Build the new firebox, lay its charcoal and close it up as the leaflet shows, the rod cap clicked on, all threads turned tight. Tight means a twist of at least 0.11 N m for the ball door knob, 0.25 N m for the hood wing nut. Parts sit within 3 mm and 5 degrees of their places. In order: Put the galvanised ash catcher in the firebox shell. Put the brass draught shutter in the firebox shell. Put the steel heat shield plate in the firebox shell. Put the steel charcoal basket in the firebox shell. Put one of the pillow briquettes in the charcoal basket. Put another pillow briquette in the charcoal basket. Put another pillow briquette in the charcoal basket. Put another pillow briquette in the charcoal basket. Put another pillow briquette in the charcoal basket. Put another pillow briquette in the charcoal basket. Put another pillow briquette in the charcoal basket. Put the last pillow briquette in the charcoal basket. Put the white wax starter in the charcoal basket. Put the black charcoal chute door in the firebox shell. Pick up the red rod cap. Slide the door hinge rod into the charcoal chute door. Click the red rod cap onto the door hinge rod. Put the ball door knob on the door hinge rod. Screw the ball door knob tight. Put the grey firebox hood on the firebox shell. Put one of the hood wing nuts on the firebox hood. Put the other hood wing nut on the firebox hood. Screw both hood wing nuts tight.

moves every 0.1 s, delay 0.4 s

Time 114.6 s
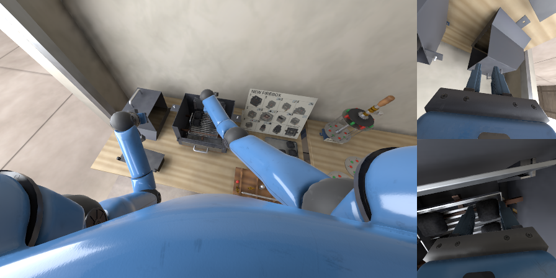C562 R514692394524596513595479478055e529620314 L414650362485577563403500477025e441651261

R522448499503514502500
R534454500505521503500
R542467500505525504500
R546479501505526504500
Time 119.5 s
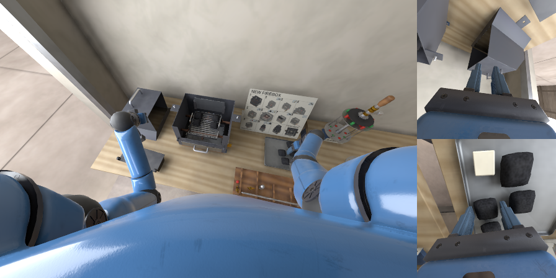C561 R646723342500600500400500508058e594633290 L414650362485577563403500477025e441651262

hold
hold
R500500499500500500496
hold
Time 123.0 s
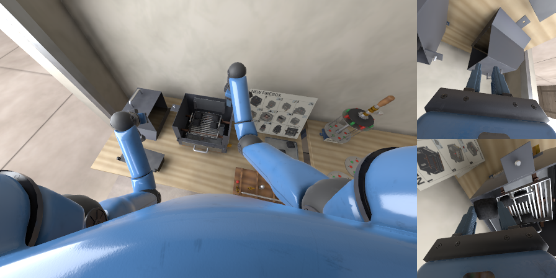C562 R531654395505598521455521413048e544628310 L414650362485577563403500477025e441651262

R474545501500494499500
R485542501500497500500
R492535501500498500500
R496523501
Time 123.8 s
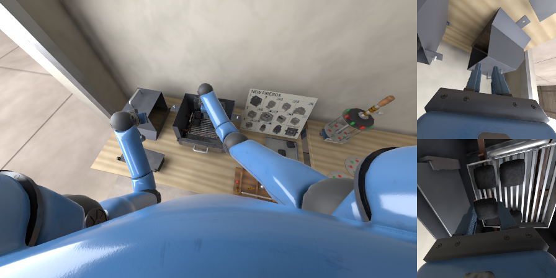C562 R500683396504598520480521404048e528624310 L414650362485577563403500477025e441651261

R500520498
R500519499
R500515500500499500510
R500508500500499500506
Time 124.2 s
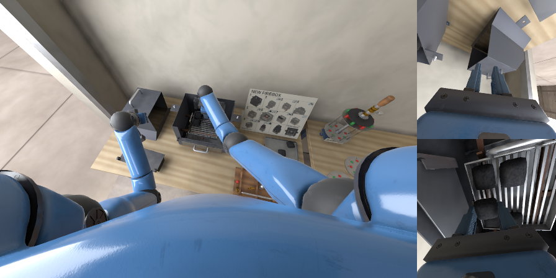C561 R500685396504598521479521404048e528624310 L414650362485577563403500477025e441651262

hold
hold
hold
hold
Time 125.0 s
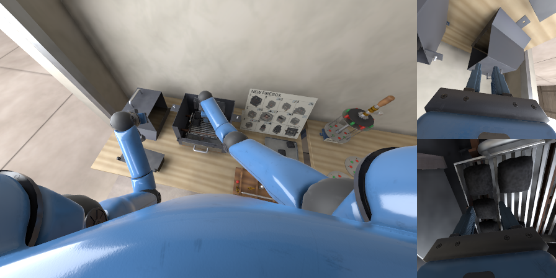C562 R500693396504598520480521404054e528623311 L414650362485577563403500477025e441651262

R503456496501502501500
R510447497501503501500
R522447498502506502500
R534452500503510503500
R547463500503514504500
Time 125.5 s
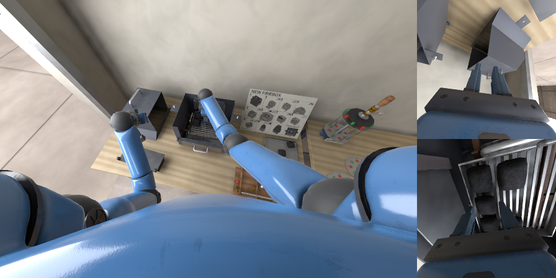C562 R500687395504598520480521404054e529625309 L414650362485577563403500477025e441651261

R556474500503516504500
R560485499502517504500
R562492497502518504500
R562498494502518503500
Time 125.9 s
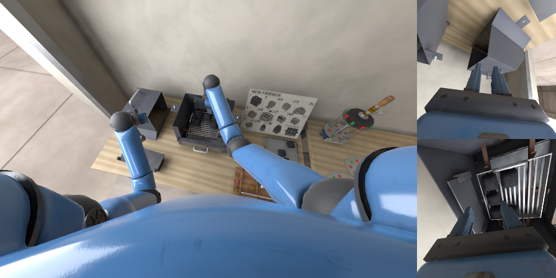C561 R509664394503597524470524408061e533628307 L414650362485577563403500477025e441651262

R562503491500518502500
R560506489499518502500
R559508487500518503500
R559512483499518503500
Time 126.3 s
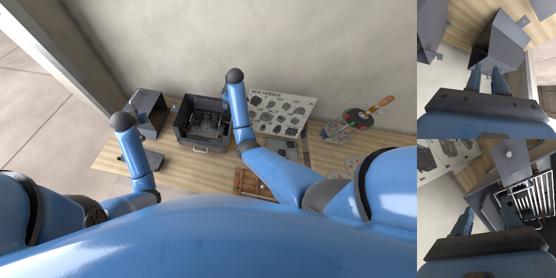C562 R534656393503596527446524419061e545632305 L414650362485577563403500477025e441651262

R558514480498518502500
R556516477497518502500
R553518475497518503500
R551520473497518503500
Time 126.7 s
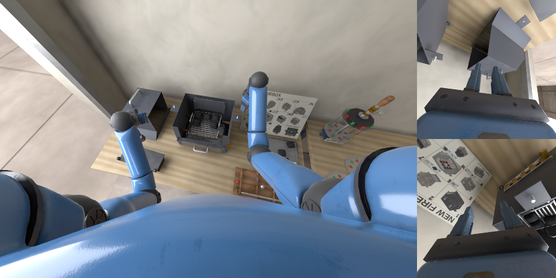C562 R561658388506596526425522438061e556636301 L414650362485577563403500477025e441651262

R549522471496517503500
R546525468496517503500
R544527467496517503500
R541531466495517503500
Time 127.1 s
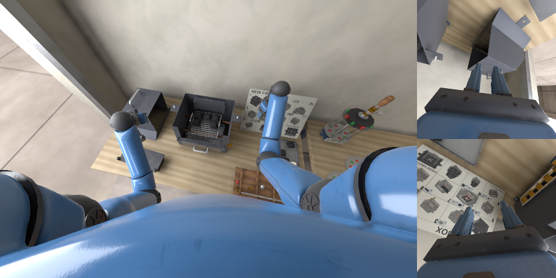C562 R586666378508598520410516460061e565640295 L414650362485577563403500477025e441651262

R538533465495516503500
R534538466495515504500
R529542468495513504500
R522546473496511503500
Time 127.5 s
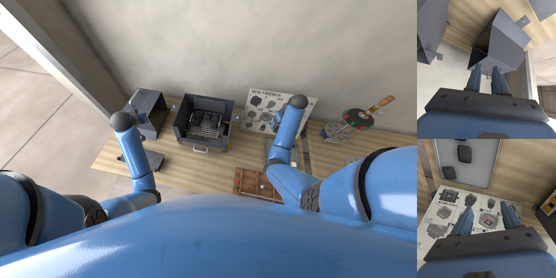C562 R607677364507599513402509485061e572642287 L414650362485577563403500477025e441651262

R516547479497509502500
R510539486498505501500
R506528493499503500500
R502515497
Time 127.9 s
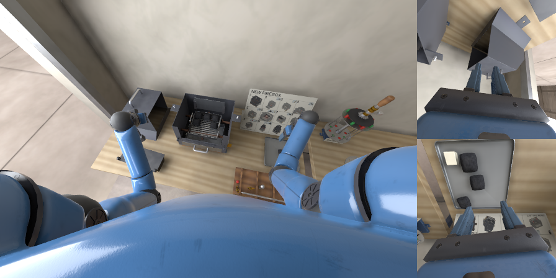C561 R622694349502600504400502507061e576644282 L414650362485577563403500477025e441651262

R500504499500500500500
hold
hold
hold
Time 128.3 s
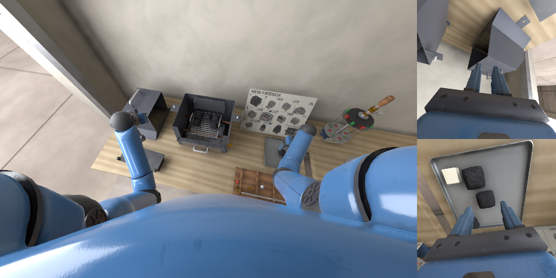C562 R628711343500600500401500517061e579644280 L414650362485577563403500477025e441651262

R500511500500498500500
R499522500500496500500
R500522500
R500517500
R500510500
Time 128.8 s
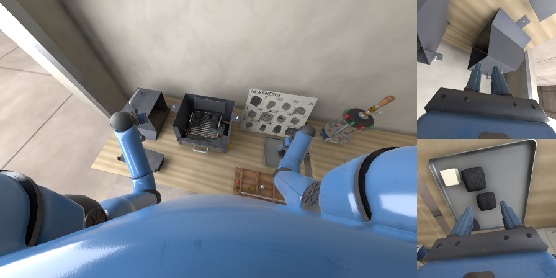C561 R628713342500600500401500517061e579644280 L414650362485577563403500477025e441651262

hold
hold
R500499499500500500484
R500500499
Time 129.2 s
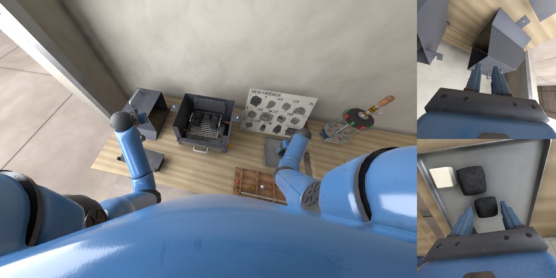C562 R628722342500600500401500514061e580643282 L414650362485577563403500477025e441651261

hold
hold
hold
hold
hold
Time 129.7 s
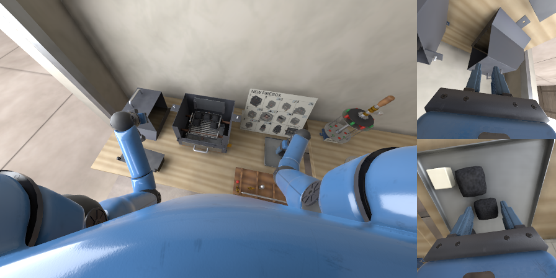C561 R628722342500600500401500514061e580643282 L414650362485577563403500477025e441651262

R500500500500500500496
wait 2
R500485501
R499470503501500499500
R495458510502501499500
R490451518504502498500
R482450527506502497500
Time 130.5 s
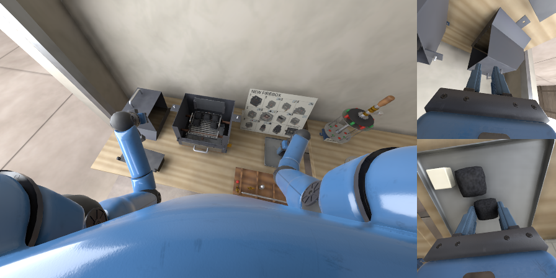C561 R628723342500600500401500514048e580642282 L414650362485577563403500477025e441651262

R475454534507503497500
R470457537508503498500
R466460537509503500500
R461463535509503501500
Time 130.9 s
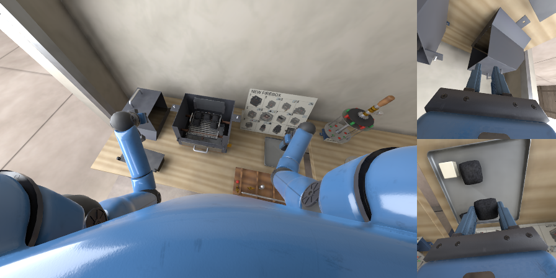C561 R626705347502600504401502515048e577644280 L414650362485577563403500477025e441651262

R457466532508503501500
R453468529507502502500
R450470526506501503500
R447472523505501504500
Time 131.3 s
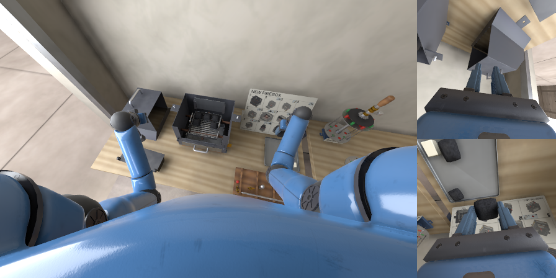C562 R613686362506599516402503520048e573644284 L414650362485577563403500477025e441651261

R445474520505501505500
R443476517504501506500
R441478513502500506500
R440481509501500506500
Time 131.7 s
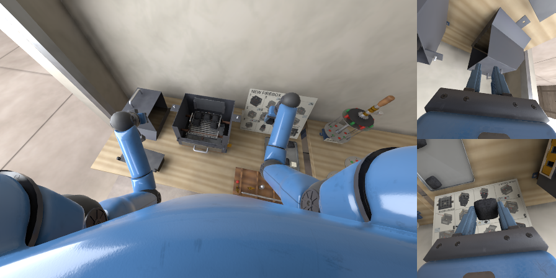C561 R592671376505596526403498523048e567642289 L414650362485577563403500477025e441651262

R439483506501499506500
R438486502499499506500
R437488499498499506500
R437491495497498505500
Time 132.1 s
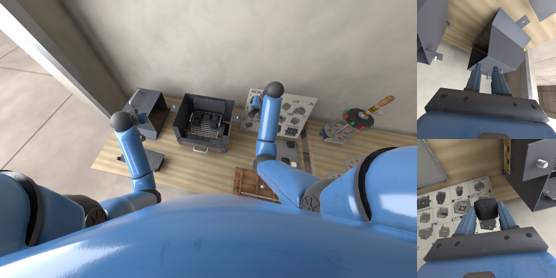C562 R567661383498595531404489525048e560640294 L414650362485577563403500477025e441651262

R437495492496498505500
R437499489494498505500
R438503486493497504500
R440510484493497503500
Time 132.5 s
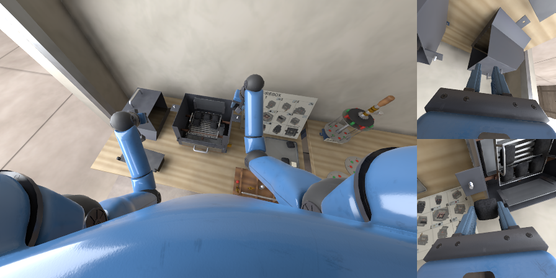C562 R539654385489595530405481524048e550638298 L414650362485577563403500477025e441651262

R442518483492497502500
R447528483492497501500
R455537485493497501500
R468542489495498501500
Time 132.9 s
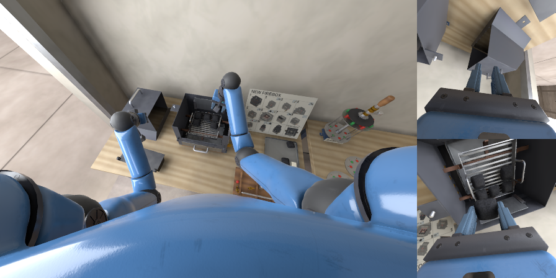C562 R511654380482596522405477522048e540636300 L414650362485577563403500477025e441651262

R480544492496499500500
R489539496
R493530498499499501500
R497516499
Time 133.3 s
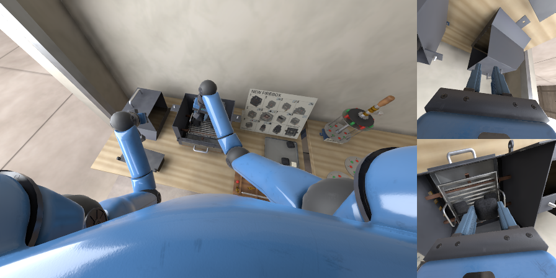C561 R487666373480598509405479521048e531634299 L414650362485577563403500477025e441651262

R500504499500500500500
hold
hold
R500509500
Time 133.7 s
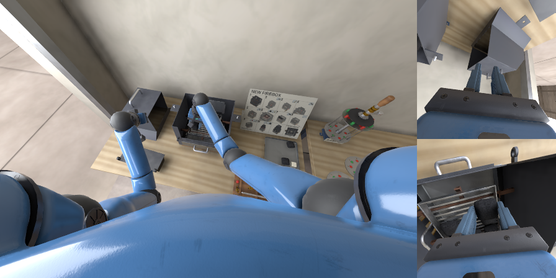C562 R480683371480598504404479520048e529634298 L414650362485577563403500477025e441651262

R501519500500499500500
R501520499
R500515500500500500510
R500508500500500500506
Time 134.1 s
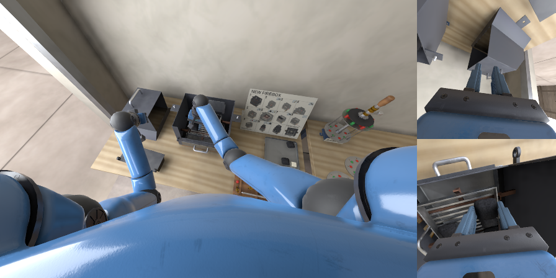C561 R480684371480598504404479520048e529634297 L414650362485577563403500477025e441651262

hold
hold
hold
R500500500
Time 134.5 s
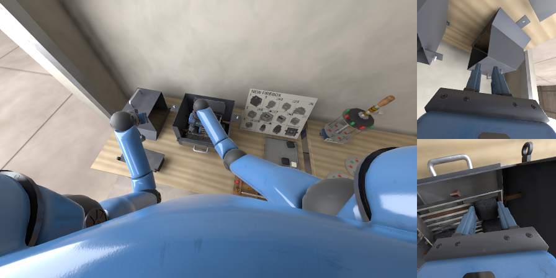C562 R480692370480598504404479520048e529635297 L414650362485577563403500477025e441651261

hold
hold
hold
R502485499
